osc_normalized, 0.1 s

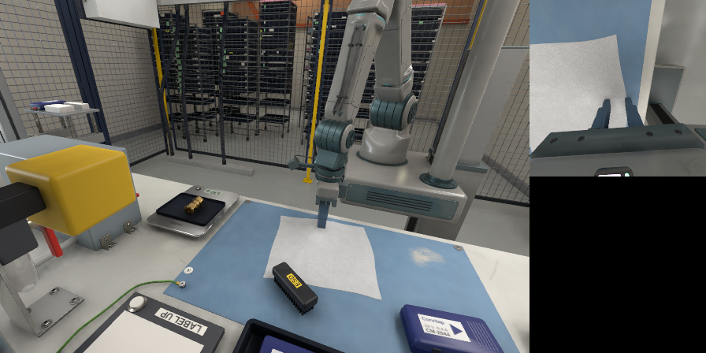R 204 337 14, 0 1 -100, 13 -99 -1, 26. Camera 167 887 379, 31 -85 -42, -94 -35 2

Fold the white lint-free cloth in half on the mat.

[0.000, 0.001, -0.012, 0.000, 0.000, 0.000, 0.53]
